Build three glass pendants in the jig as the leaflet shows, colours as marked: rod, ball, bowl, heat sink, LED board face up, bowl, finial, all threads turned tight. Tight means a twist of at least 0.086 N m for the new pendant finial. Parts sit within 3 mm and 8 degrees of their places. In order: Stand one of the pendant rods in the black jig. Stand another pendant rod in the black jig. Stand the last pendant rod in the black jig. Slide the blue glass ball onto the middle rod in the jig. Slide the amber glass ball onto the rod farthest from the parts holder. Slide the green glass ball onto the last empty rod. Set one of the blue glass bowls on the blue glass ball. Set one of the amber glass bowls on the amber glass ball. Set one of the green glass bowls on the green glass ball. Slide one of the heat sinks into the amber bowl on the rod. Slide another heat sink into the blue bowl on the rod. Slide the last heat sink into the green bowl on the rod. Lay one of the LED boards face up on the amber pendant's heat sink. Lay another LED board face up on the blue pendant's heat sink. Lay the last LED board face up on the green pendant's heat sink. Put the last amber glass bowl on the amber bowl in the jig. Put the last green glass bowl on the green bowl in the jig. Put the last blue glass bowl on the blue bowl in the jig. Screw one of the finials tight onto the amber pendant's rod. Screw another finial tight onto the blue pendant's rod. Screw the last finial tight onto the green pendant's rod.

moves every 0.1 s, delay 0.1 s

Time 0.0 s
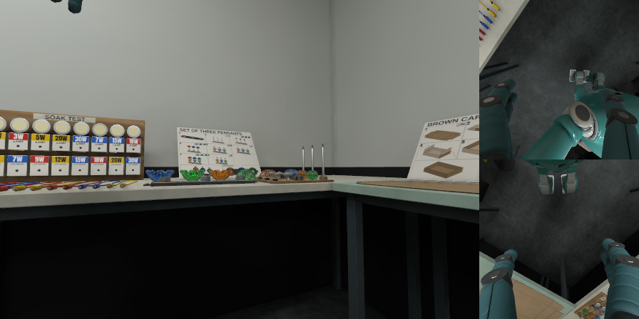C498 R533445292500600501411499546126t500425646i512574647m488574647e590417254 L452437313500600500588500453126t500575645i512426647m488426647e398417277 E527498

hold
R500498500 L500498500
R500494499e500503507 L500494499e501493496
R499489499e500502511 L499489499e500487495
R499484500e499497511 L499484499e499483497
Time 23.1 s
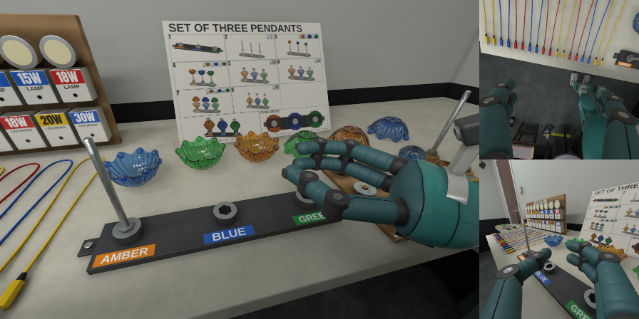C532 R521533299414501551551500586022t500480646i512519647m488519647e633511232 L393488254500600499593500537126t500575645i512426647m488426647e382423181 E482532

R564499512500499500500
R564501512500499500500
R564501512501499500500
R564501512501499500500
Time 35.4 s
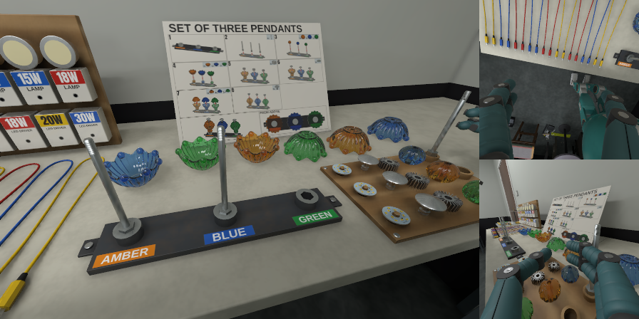C532 R602532331411501546546500589022t500480646i512519647m488519647e640481251 L393488254500600499593500537126t500575645i512426647m488426647e382423181 E482532

R517501522
R494501517
R488501510501500500500
hold
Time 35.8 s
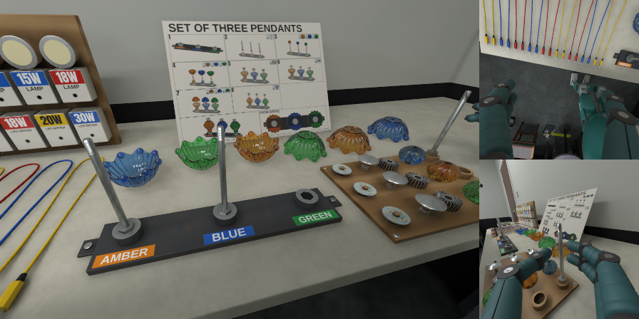C532 R611532339411500545545500589022t500480646i512519647m488519647e635490258 L393488254500600499593500537126t500575645i512426647m488426647e382423180 E482532

hold
hold
R495500503
R490500506
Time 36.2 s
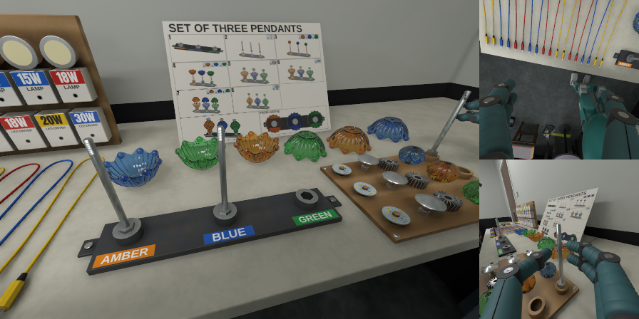C532 R609532340411500545545499589022t500480646i512519647m488519647e634490258 L393488254500600499593500537126t500575645i512426647m488426647e382423181 E482532

R488499506
R490500504
R495500502
hold
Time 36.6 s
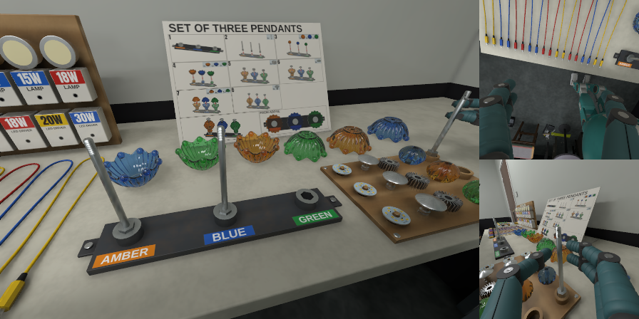C532 R605532342411500545545499589022t500480646i512519647m488519647e634490259 L393488254500600499593500537126t500575645i512426647m488426647e382423181 E482532

hold
Rt500505500i500495500m500495500
Rt500506500m500494500
Rt500506500i500495500m500494500
Rt500506500i500494500m500494500
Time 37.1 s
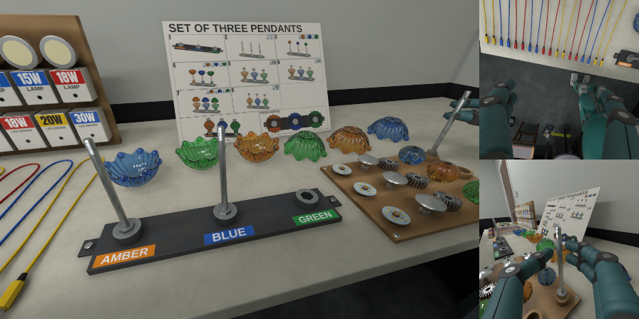C532 R605532343411500545545499589015t500483646i512516647m488516647e634490259 L393488254500600499593500537126t500575645i512426647m488426647e382423181 E482532

Rt500506500i500495500m500494500
Rt500506500i500494500m500494500
Rt500501499i500494499m500498499
Rt500505497i500496498m500495497
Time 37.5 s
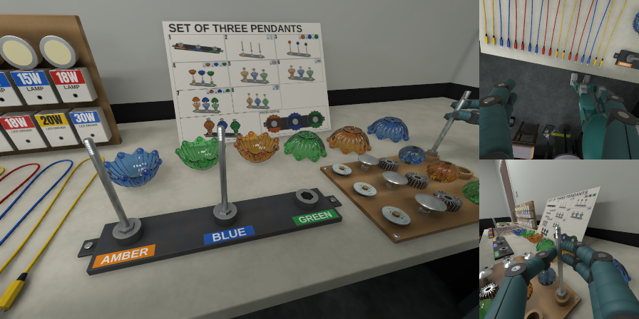C532 R605532343411500545545499589005t500489647i512511647m488511648e634490259 L393488254500600499593500537126t500575645i512426647m488426647e382423181 E482532

Rt500509495i500494497m500493496
Rt500513494i500493496m500491496
hold
hold
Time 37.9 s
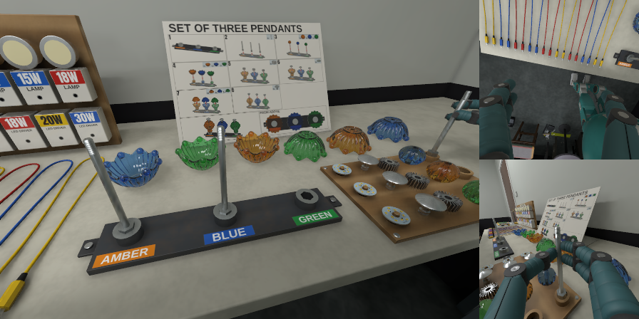C532 R605532343411500545545499589003t500490645i512510646m488510647e634490259 L393488254500600499593500537126t500575645i512426647m488426647e382423181 E482532

R500493501
R500484501
R499472500
R494466497e509463494
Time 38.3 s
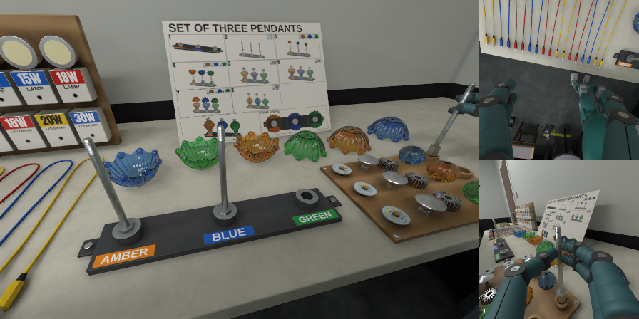C532 R605527343411500545545499589003t500490645i512510646m488510647e635487258 L393488254500600499593500537126t500575645i512426647m488426647e382423181 E482532

R477473490e508458493
R460486482e507464491
R450495477500500501500e504470491
R448499476
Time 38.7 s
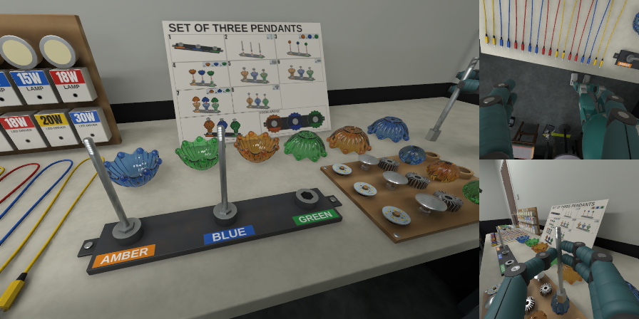C532 R592518338411500545545499589003t500490645i512510646m488510647e639471255 L393488254500600499593500537126t500575645i512426647m488426647e382423181 E482532

R447499477
R447500476
R447499476
R448499477
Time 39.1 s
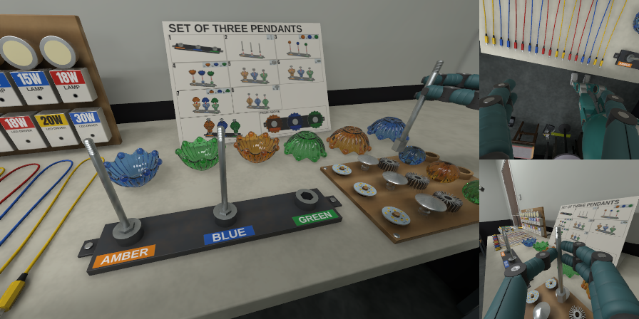C532 R570518328411500545545500589003t500490645i512510646m488510647e639464253 L393488254500600499593500537126t500575645i512426647m488426647e382423181 E482532

R448500477
R448499477
R447499476
R449500477
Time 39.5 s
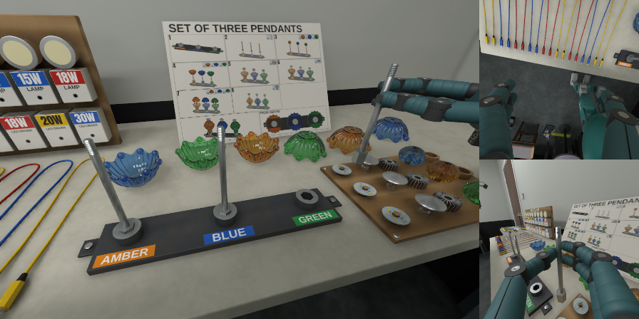C532 R547518318411500545545500589003t500490645i512510646m488510647e640469252 L393488254500600499593500537126t500575645i512426647m488426647e382423181 E482532

R455504480
R463508484
R477514490
R490516495
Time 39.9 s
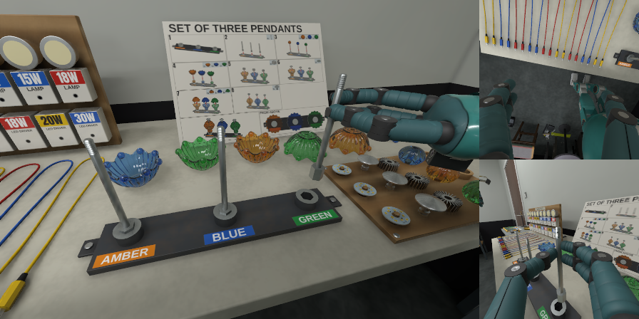C532 R529521310411500545545500589003t500490645i512510646m488510647e639487248 L393488254500600499593500537126t500575645i512426647m488426647e382423181 E482532

R498511499
R500504500
R500501500
hold
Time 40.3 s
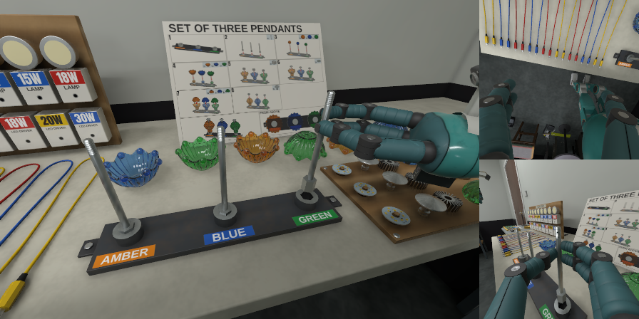C532 R527525309410500545545500590003t500490645i512510646m488510647e638493248 L393488254500600499593500537126t500575645i512426647m488426647e382423181 E482532

hold
R500504500500502499500
R500508499501504498500
R500507499
R500504499
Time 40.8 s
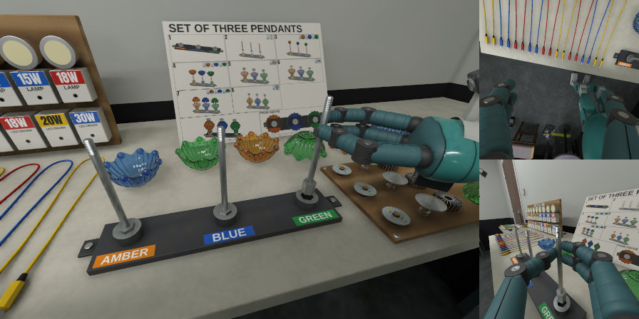C532 R527527309412501547547499588003t500490645i512510646m488510647e637496245 L393488254500600499593500537126t500575645i512426647m488426647e382423181 E482532

R500505500
R500506500500501500500
R500507500
R500508500
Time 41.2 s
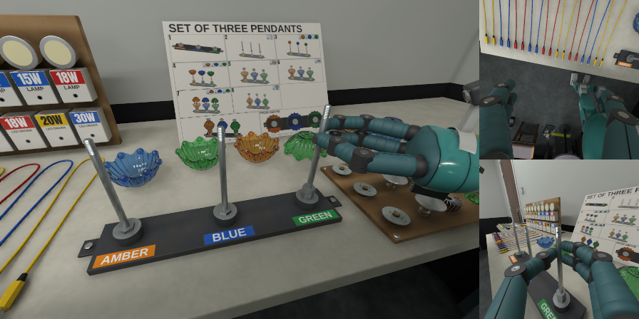C532 R527529309412501548548498588003t500490645i512510646m488510647e637498245 L393488254500600499593500537126t500575645i512426647m488426647e382423181 E482532

R500507500
R500506500
R500504500
R500502500
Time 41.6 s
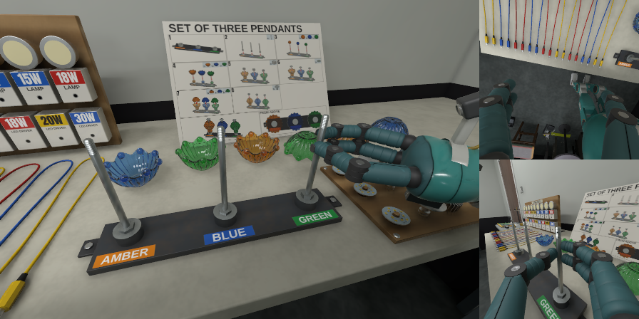C532 R527532309412501548548498588003t500490645i512510646m488510647e636500245 L393488254500600499593500537126t500575645i512426647m488426647e382423181 E482532

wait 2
Rt500506498i500496499m500496499
Rt500499500i500499500m500499500
Rt500498500i500501500m500501500
Rt500497500i500503500m500503500
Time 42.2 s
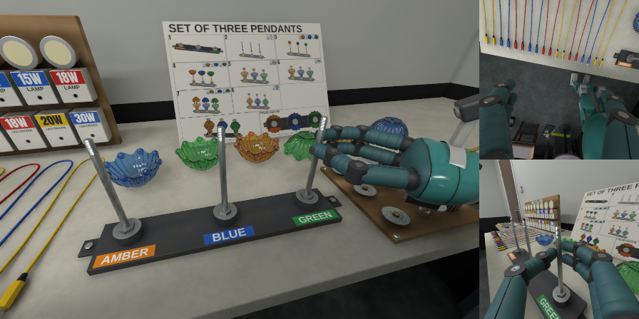C532 R527532309412501548548498588005t500488646i512511647m488510647e636500245 L393488254500600499593500537126t500575645i512426647m488426647e382423181 E482532

Rt500497500i500504500m500504500
Rt500494500i500507500m500507500
Ri500505500
hold
